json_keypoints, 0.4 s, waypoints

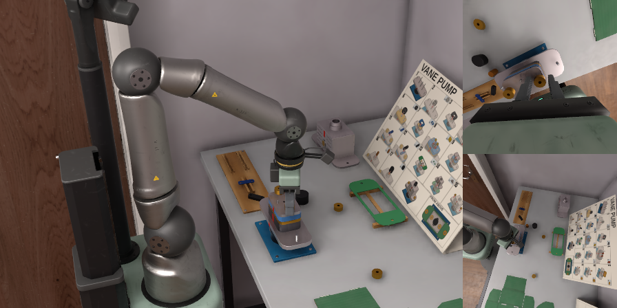R 335 25 992, 0 0 -100, -34 -94 0, 34. Base. Camera -107 -1229 1993, 20 82 -54, 96 -27 -5
{"arm": {"points": [335.2, 24.5, 1112.5, 344.5, 50.0, 992.5, 326.3, -0.5, 992.4]}, "base": [0.0, 0.0, 0.000]}

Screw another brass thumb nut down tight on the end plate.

{"arm": {"points": [335.4, 24.7, 1112.6, 338.9, 34.3, 992.6, 332.1, 15.5, 992.6]}, "base": [0.1, 0.1, 0.000]}
